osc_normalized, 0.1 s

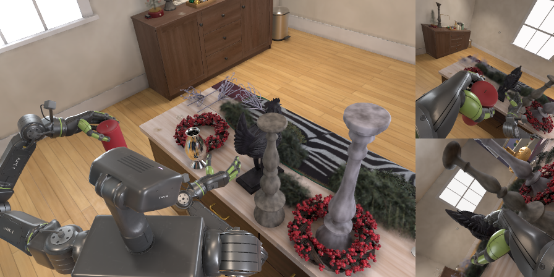R 492 -151 262, 98 -16 10, -16 -99 -1, 90, tips 15 -5 124, 21 99 125, 4 99 125, -12 99 121, -27 99 105. L 400 194 480, -4 -82 -57, -100 5 0, 63, tips 15 -15 125, 21 -91 125, 4 -94 126, -13 -94 121, -27 -89 109. Camera -369 -259 1110, 75 13 -65, 9 -99 -10

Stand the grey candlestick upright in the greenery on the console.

[-0.065, -0.043, 0.120, 0.006, -0.012, -0.044, -0.86, 0.000, 0.000, 0.000, 0.000, 0.000, 0.000, 0.000, 0.000, 0.000, 0.000, 0.000, 0.000, 0.000, 0.000, 0.000, 0.000, 0.000, 0.000, 0.000, 0.000, 0.000, 0.00, 0.000, 0.000, 0.000, 0.000, 0.000, 0.000, 0.000, 0.000, 0.000, 0.000, 0.000, 0.000, 0.000, 0.000, 0.000]
